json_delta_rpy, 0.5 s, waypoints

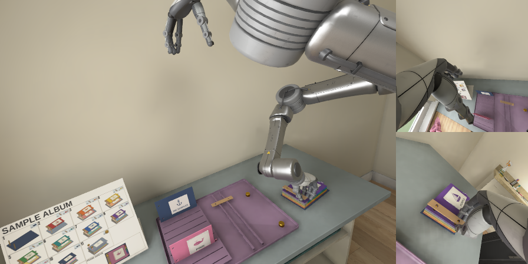R 401 -113 58, -5 -3 -100, -49 -87 5, 15, tips 16 35 134, 24 66 135, 7 66 135, -11 61 131. L 691 75 706, 0 0 -100, -100 0 0, 104, tips 9 10 133, 25 -112 135, 6 -113 135, -11 -113 131. Base. Camera 379 609 690, 51 -77 -38, -86 -48 -18

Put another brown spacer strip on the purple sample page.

{"right": {"position": {"x": 0.2, "y": -0.1, "z": -6.5}, "rotation": {"roll": 0.1, "pitch": -0.1, "yaw": 0.0}, "grip": 0.00, "thumb": {"thumb_x": -1.0, "thumb_y": 17.0, "thumb_z": -6.0}, "index": {"index_x": -0.7, "index_y": -10.6, "index_z": -3.9}, "middle": {"middle_x": -0.5, "middle_y": -7.9, "middle_z": -3.6}, "ring": {"ring_x": 0.0, "ring_y": 0.8, "ring_z": 0.0}}, "left": {"position": {"x": -0.2, "y": 0.0, "z": 0.1}, "rotation": {"roll": 0.0, "pitch": -0.1, "yaw": 0.0}}, "base": {"forward": 0.1, "left": 0.0, "turn_left": 0.0}}
